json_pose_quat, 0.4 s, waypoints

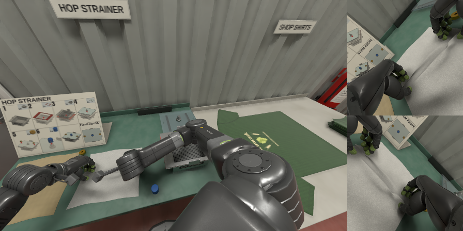R 389 -105 15, 0 1 -100, 95 -32 0, 22, tips 15 24 125, 21 60 126, 4 61 125, -13 58 122, -28 61 109. L 499 54 15, 0 -1 -100, -66 76 0, 20, tips 15 -26 125, 21 -60 125, 4 -62 125, -12 -59 122, -28 -61 109. Base. Head -43 39. Camera 61 -58 567, 55 -53 -64, -69 -73 1
{"right": {"position": [0.389, -0.105, 0.015], "rotation": [0.001, -0.811, -0.584, -0.003], "gripper": 0.022, "thumb": [0.015, 0.024, 0.125], "index": [0.021, 0.060, 0.126], "middle": [0.004, 0.061, 0.125], "ring": [-0.013, 0.058, 0.122], "little": [-0.028, 0.061, 0.109]}, "left": {"position": [0.499, 0.054, 0.015], "rotation": [0.002, 0.350, -0.937, 0.002], "gripper": 0.020, "thumb": [0.015, -0.026, 0.125], "index": [0.021, -0.060, 0.125], "middle": [0.004, -0.062, 0.125], "ring": [-0.012, -0.059, 0.122], "little": [-0.028, -0.061, 0.109]}, "base": [0.000, 0.000, 0.000], "head": [-0.756, 0.679]}

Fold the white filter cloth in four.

{"right": {"position": [0.389, -0.106, 0.010], "rotation": [-0.001, -0.812, -0.584, -0.001], "gripper": 0.004, "thumb": [0.015, 0.035, 0.124], "index": [0.021, 0.051, 0.125], "middle": [0.004, 0.054, 0.125], "ring": [-0.013, 0.049, 0.122], "little": [-0.028, 0.052, 0.109]}, "left": {"position": [0.500, 0.054, 0.012], "gripper": 0.006, "thumb": [0.015, -0.035, 0.125], "index": [0.021, -0.054, 0.125], "middle": [0.004, -0.055, 0.125], "ring": [-0.012, -0.051, 0.122], "little": [-0.028, -0.052, 0.109]}, "head": [-0.754, 0.679]}
